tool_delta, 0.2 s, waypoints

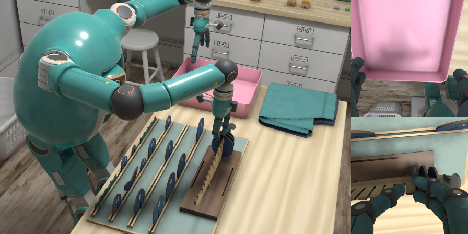R 174 925 1265, 1 100 7, 36 -7 93, 12, tips 0 -15 145, 12 15 147, -12 12 145. L 127 873 1728, 1 100 0, -34 0 -94, 126, tips 0 75 145, 12 -74 147, -12 -74 147. Base. Camera 1062, 2 57 82, 100 -4 0

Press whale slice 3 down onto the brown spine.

R501497500501501501502t500500500i500500500m500504502 L501500500 B500500500
